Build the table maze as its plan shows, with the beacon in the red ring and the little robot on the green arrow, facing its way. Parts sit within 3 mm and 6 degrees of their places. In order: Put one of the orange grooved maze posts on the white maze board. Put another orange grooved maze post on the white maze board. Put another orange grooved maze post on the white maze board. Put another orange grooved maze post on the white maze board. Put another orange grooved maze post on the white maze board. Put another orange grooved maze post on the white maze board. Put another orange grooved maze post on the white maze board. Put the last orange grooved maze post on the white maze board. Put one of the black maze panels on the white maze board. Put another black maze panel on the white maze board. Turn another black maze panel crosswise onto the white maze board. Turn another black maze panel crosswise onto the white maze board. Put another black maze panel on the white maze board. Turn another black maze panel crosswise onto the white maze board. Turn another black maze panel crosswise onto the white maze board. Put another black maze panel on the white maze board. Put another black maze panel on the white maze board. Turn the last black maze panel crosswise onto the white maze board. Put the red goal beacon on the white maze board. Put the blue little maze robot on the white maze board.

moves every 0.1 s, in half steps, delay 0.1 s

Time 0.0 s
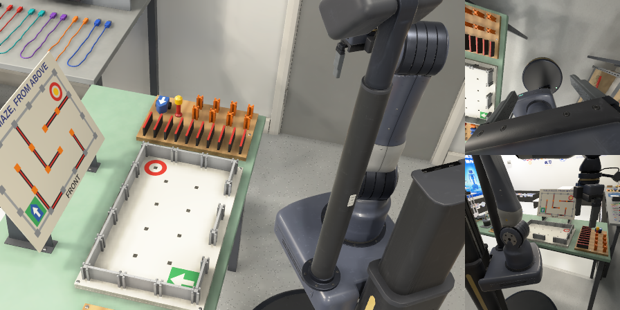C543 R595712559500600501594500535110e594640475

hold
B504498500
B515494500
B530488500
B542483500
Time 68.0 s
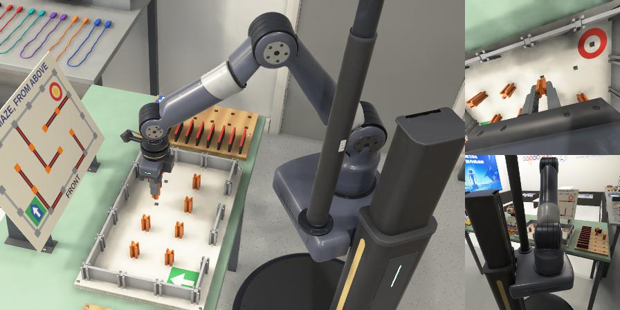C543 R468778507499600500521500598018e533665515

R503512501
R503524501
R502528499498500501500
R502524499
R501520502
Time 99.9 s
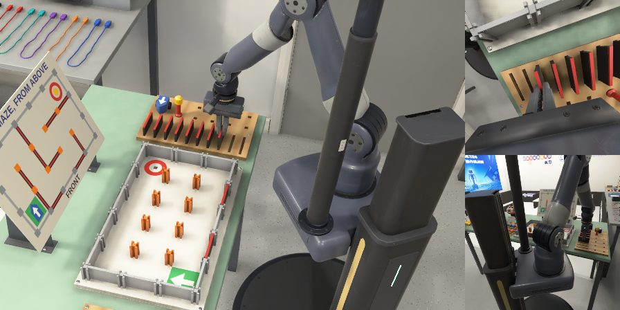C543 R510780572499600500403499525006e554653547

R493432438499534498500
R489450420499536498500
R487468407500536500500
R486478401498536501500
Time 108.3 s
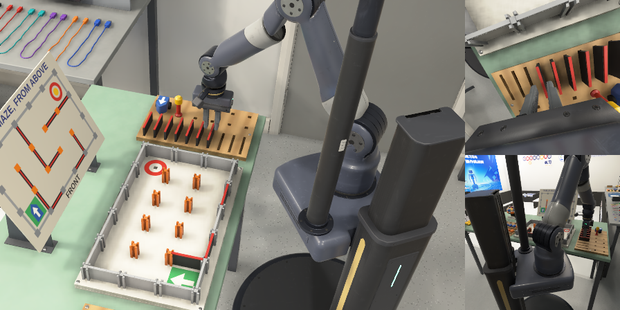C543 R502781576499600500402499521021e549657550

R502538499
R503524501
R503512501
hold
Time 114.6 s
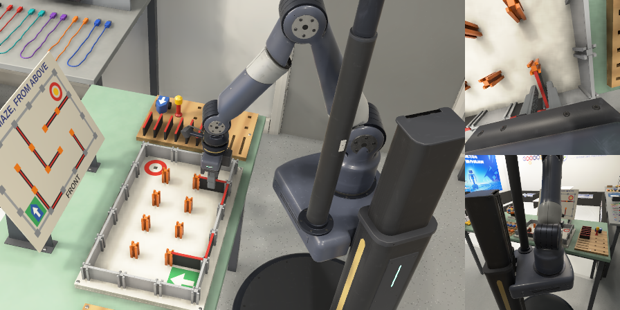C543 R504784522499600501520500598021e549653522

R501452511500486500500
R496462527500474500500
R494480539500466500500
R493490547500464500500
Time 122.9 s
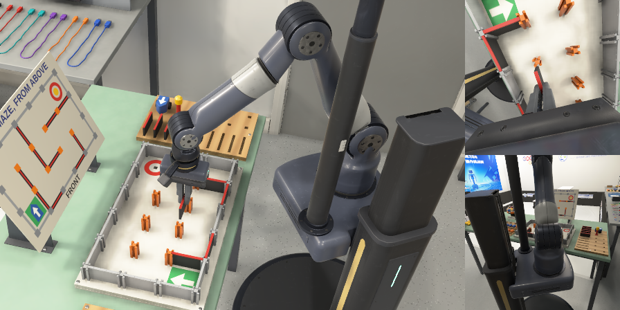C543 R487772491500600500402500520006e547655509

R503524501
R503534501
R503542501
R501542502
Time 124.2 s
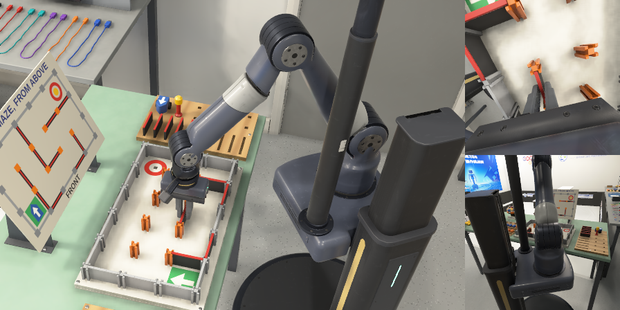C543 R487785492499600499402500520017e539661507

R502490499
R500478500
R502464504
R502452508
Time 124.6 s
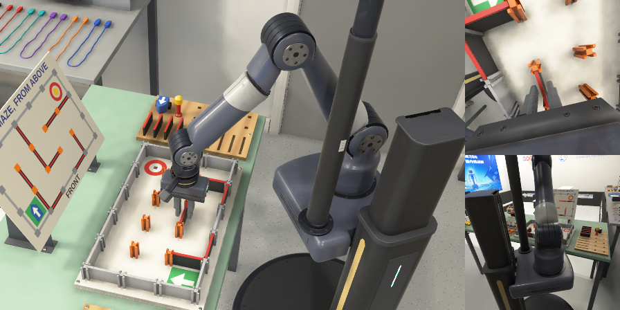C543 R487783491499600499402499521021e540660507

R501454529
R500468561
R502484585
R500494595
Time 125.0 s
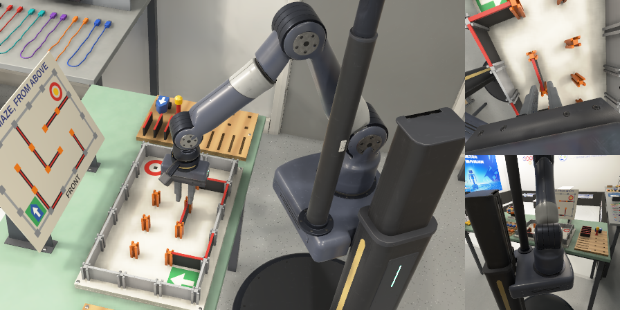C543 R487775498499600499402499520021e546656512

R501500601
R501500601
R501498601
R501498601
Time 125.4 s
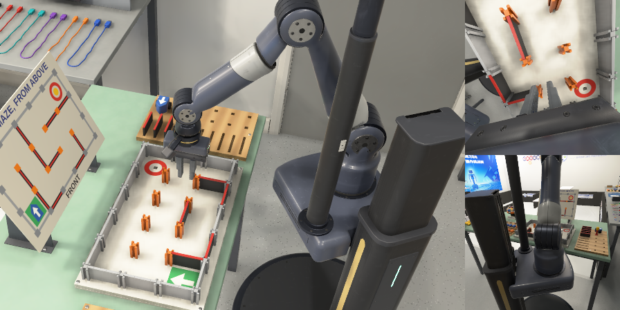C543 R487774520499600499402500521021e546654522

R501498601
R501500601
R501500601
R500500599
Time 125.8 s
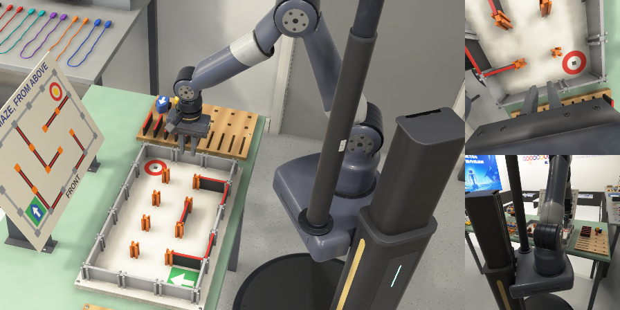C543 R486774545499600499402500520021e546656535

R500498599
R501498601503500501500
R501502597
R501510592
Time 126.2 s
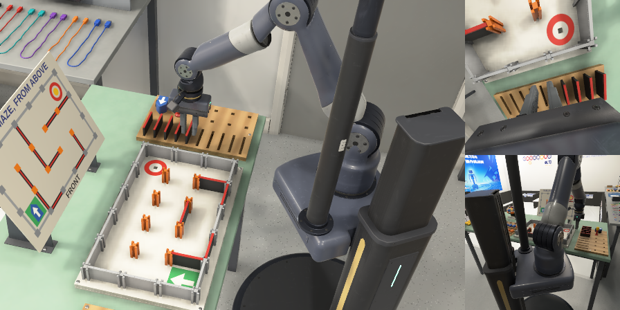C543 R486774567499600499402499520021e545659545

R501520572
R502530538
R501528511
R501514502
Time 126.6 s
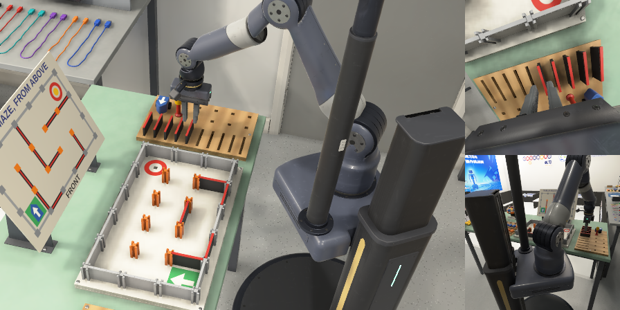C543 R486779579499600500402499520021e541663551

hold
hold
hold
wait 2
R503498496
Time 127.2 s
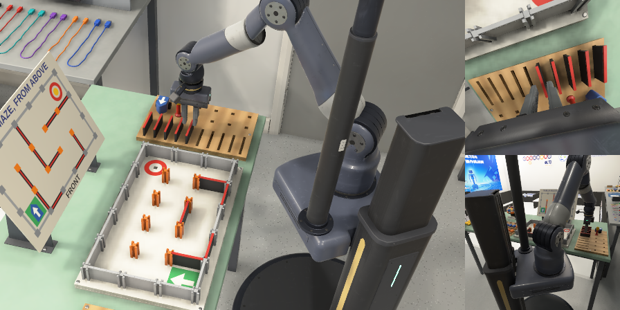C543 R486780579499600500402499520021e541663551

hold
hold
hold
R502520499
R502538499
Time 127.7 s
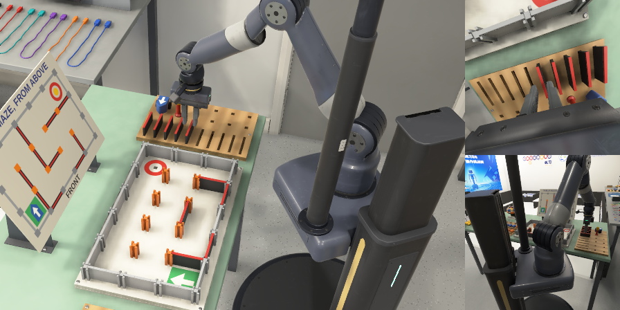C543 R486782579499600500402499520021e541664551

R503538501
R503526501
R502512499
hold
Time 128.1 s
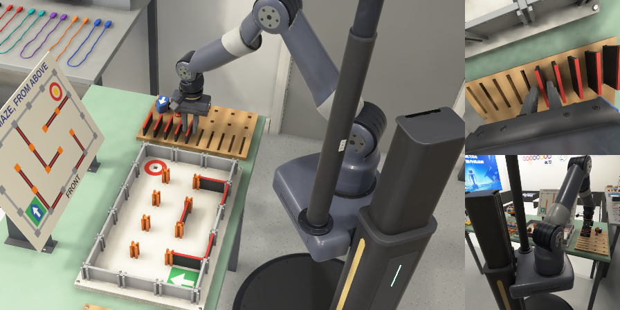C543 R486788579499600500402499520021e538667553

hold
R503498501500500500480
hold
hold
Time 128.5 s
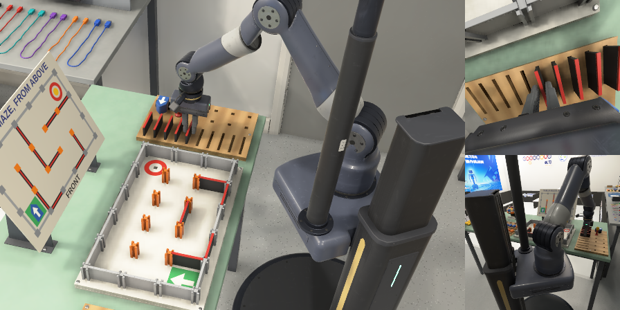C543 R486788579499600500402499520007e538667553

hold
hold
hold
R502478499
R500454496500504500500
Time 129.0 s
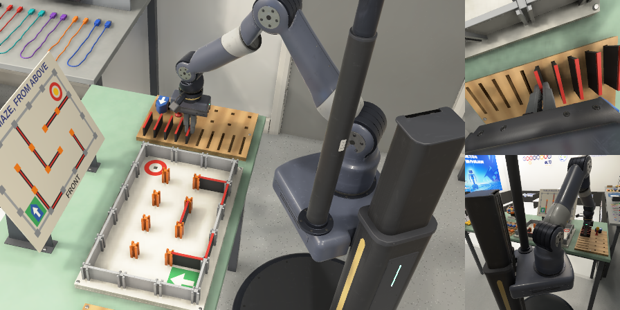C543 R486787579499600500402499520006e538666553

R500432482500516500500
R497424463500528500500
R494432437500534500500
R491450419499536498500
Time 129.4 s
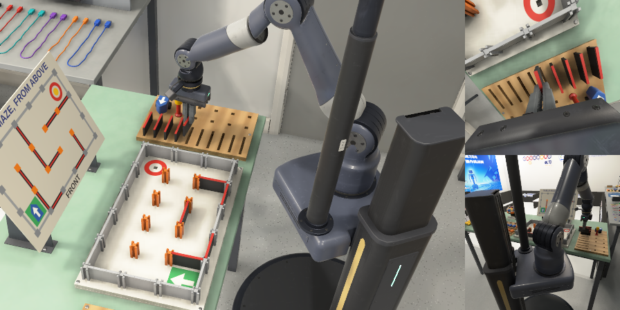C543 R485772571499600500407499538006e545658545

R489466406499536498500
R488476400500536500500
R487486398500536500500
R487492398498536501500
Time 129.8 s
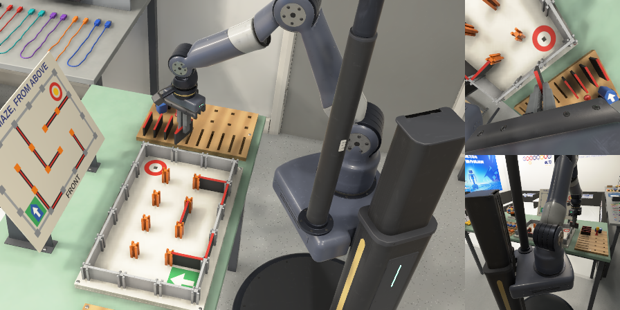C543 R482767553500600501419499559006e547655537

R488498400498536501500
R487498398498536501500
R487498398500536500500
R488498400500536500500
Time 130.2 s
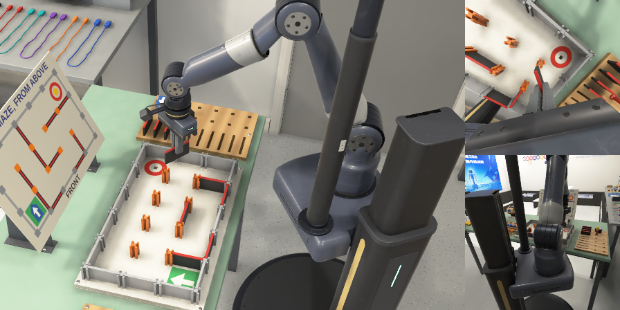C543 R479766530500600500438499578006e546655527

R487500398498536501500
R487500398498536501500
R488498400498536501500
R488498400498536501500
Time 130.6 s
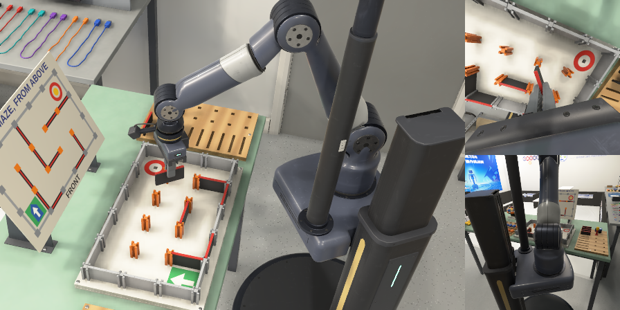C543 R476766505499600500465499593006e543657515

R485500399498536501500
R485500399498538501500
R487498398498538501500
R488498400498536501500
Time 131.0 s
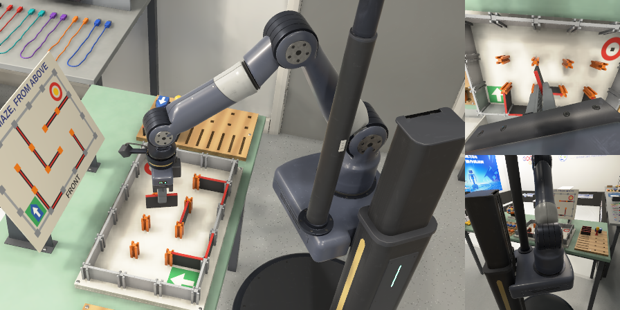C543 R473766485499600500489500599006e541659507

R487502403500534500500
R488504409498534501500
R492514432498528501500
R496520457498520501500
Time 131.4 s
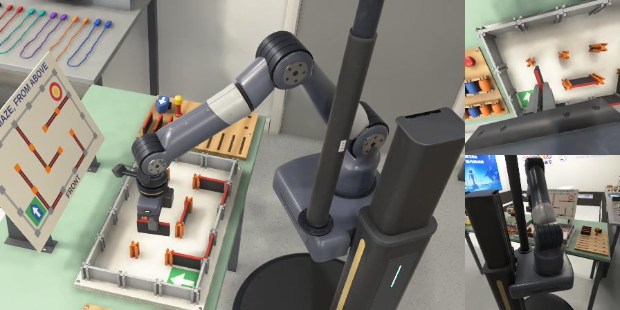C543 R470768463499600500516500599006e537667495

R497516481
R500504496
R501498502500500500500
R502498504
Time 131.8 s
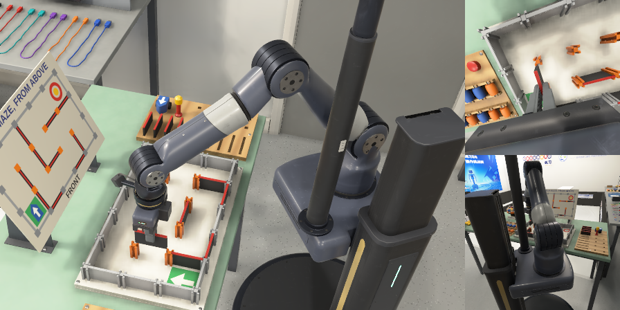C543 R470770461499600500520501598006e536668494

hold
R502508504
R502514504
R502518504
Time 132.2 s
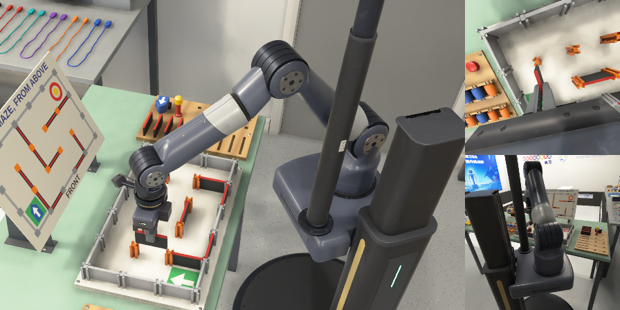C543 R470772461499600500520500598006e536669493

R501522502
R501534502
R501544502
R501542502
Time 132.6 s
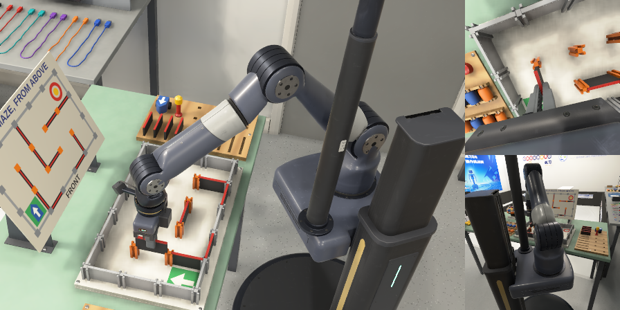C543 R470779461499600500520500598006e533672492

R503532501
R503520501
R503512501
hold
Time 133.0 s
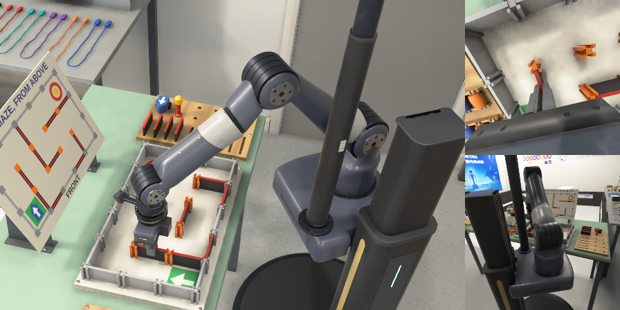C543 R470785461499600500520501598006e531675491

hold
R501502502
hold
R501502502500500500515
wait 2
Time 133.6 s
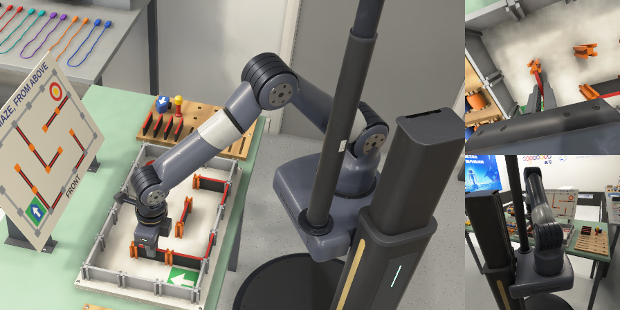C543 R470785461499600500520500598018e531675491

hold
R503494501
R501484502
R501470502
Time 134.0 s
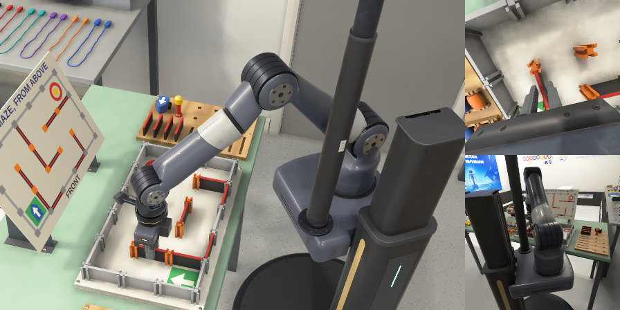C543 R470785461499600500520500598021e531675491

R501454506500496500500
R503444514500490500500
R504450543500480500500
R507464573500472500500
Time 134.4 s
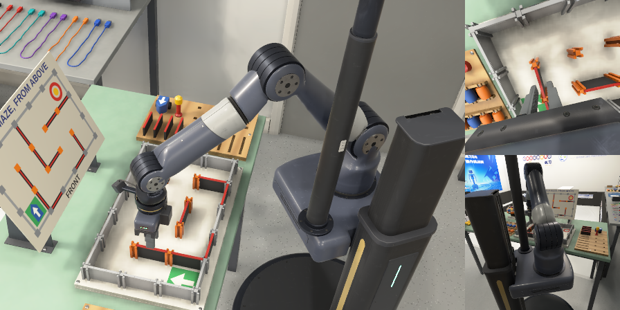C543 R470774465499600500512500599021e535668495

R507482591499466498500
R508494597499464498500
R510498601500464500500
R509498599503466501500
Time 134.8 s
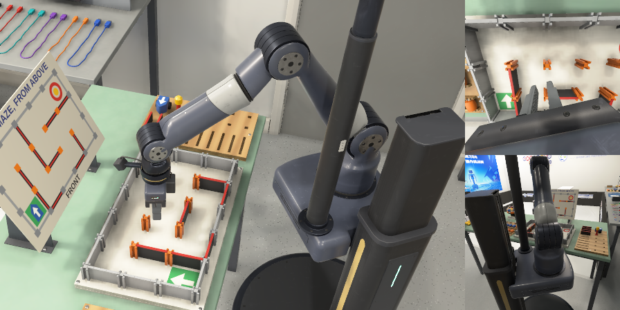C543 R471772483500600499489501599021e537664503

R509498599502466499500
R509500599500464500500
R509498599500464500500
R509498599502464499500
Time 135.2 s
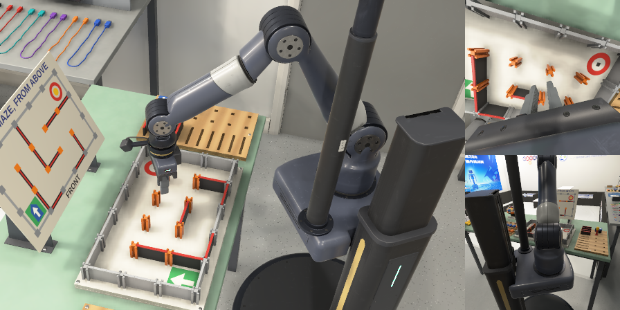C543 R473771505500600499463501593021e539660514

R508500597502466499500
R508500597501466502500
R509498599501464502500
R508498597500464500500
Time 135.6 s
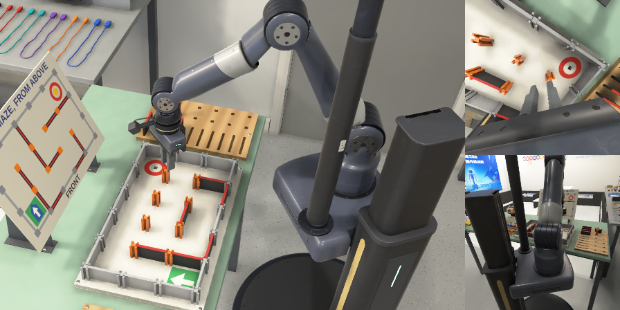C543 R474772527499600500440500580021e540659524

R508498597500464500500
R508500597502466499500
R509498599502466499500
R510500596500464500500
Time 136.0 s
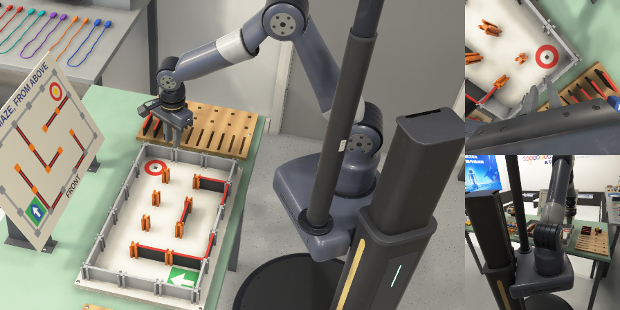C543 R476771551500600500419500559021e540660536

R508500597501464502500
R508504597501466502500
R508514593501466502500
R508526584500466500500
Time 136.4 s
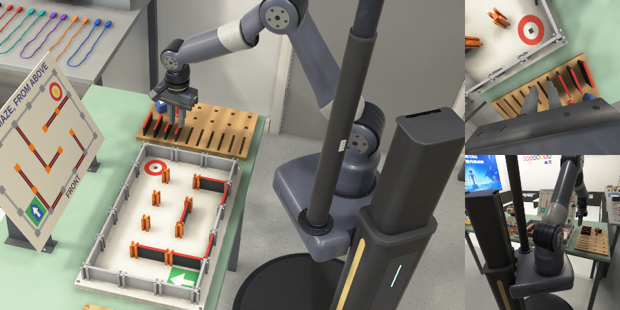C543 R477772570499600499408500538021e540661544

R506536555502474499500
R504538529503482501500
R503522510501490502500
R504506503
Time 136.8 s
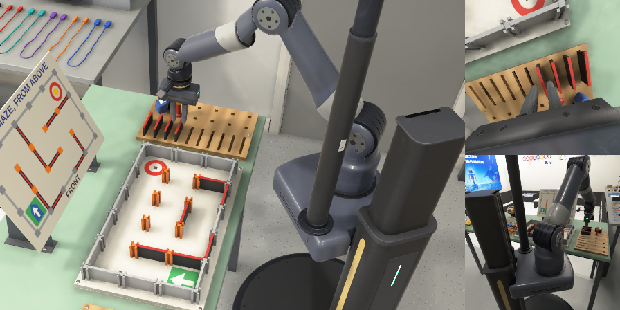C543 R478780581500600500402500521021e537667552

hold
hold
R501518497
R501538497
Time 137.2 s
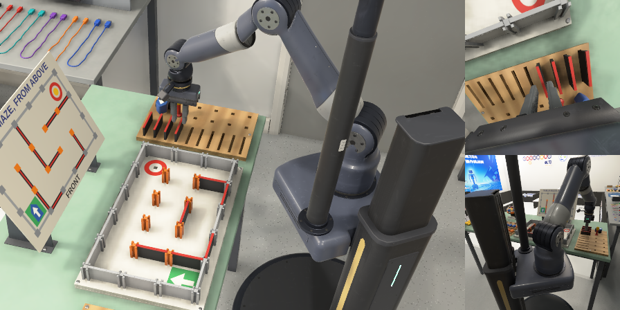C543 R478782581499600500402499521021e537668552

R501540497
R502524499500498500500
R502512499
hold
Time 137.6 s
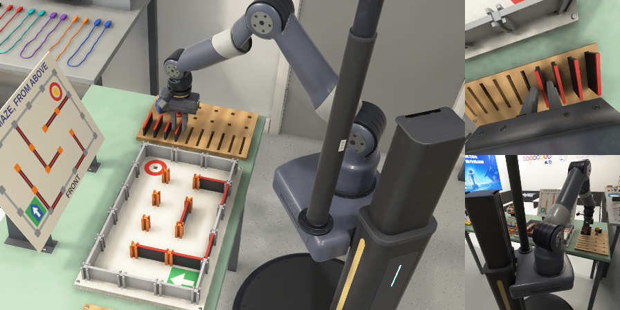C543 R478788580500600500402500520021e534671554

hold
R502498499500500500480
hold
hold
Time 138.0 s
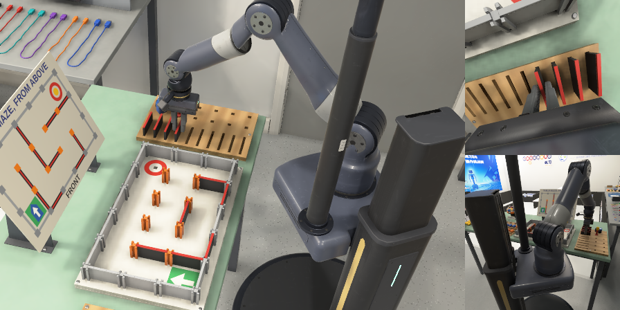C543 R478788580500600500402500520006e534671554

hold
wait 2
R503478501
R504456498500504500500
R502436486500516500500
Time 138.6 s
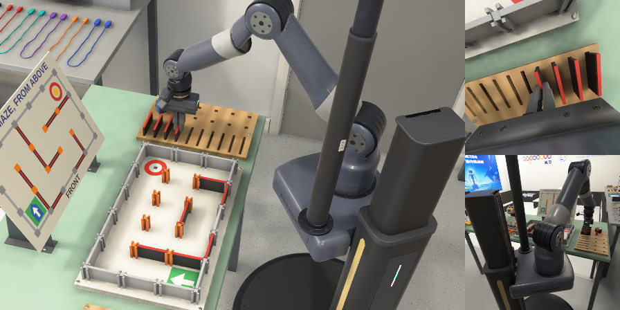C543 R478785580500600500402500520006e536669553

R500430470500528500500
R500436453500534500500
R501452436500536500500
R498464424500536500500
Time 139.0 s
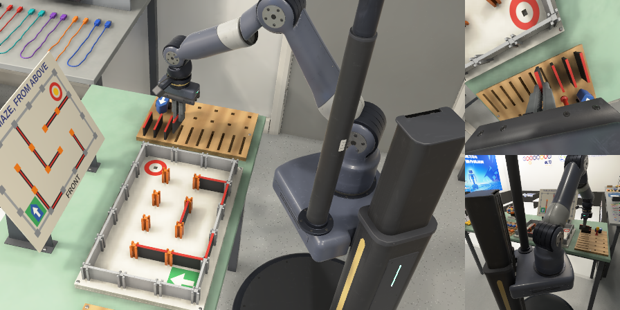C543 R477772573499600500409499541006e541661545

R498474420500536500500
R497484418499536498500
R497488418500536500500
R499494417500536500500
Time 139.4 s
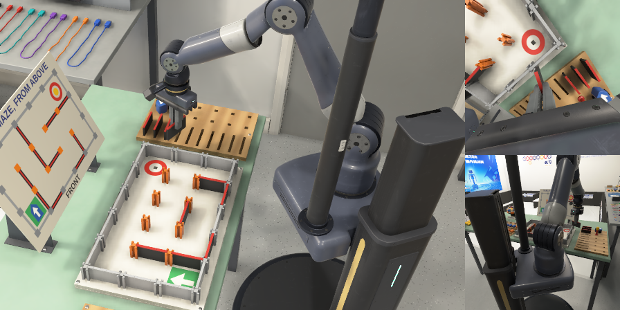C543 R477767555500600500423500564006e543658536

R498494415498536501500
R498498415498534501500
R499498417498534501500
R499498417500536500500
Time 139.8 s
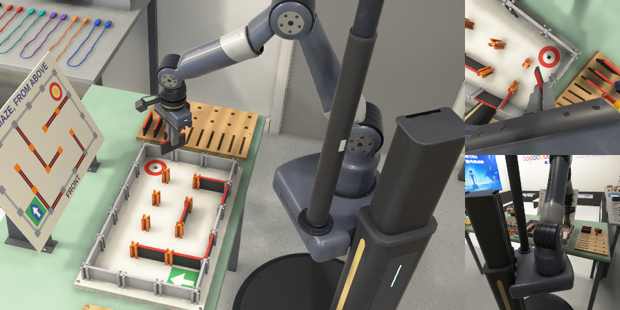C543 R476766539499600500440500580006e544656530

R498498415500536500500
R497500416498536501500
R497500416498536501500
R499498417498536501500
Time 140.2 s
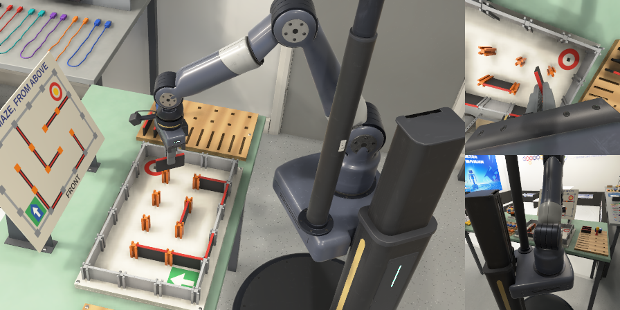C543 R475766520499600500464500593006e543656522

R499498417498536501500
R497498416500536500500
R497500416500536500500
R497502418498534501500
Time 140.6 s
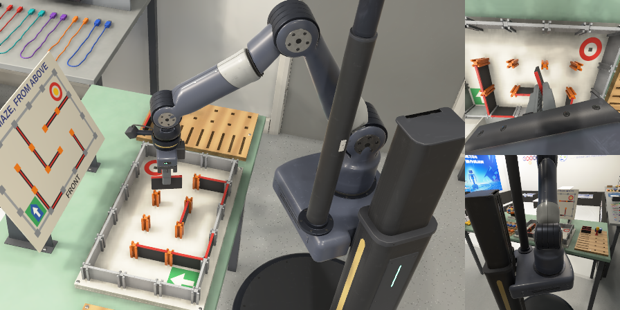C543 R474766499499600500494500600006e542658511

R499504421498534501500
R499514437498530501500
R499522460498522501500
R500514482500512500500
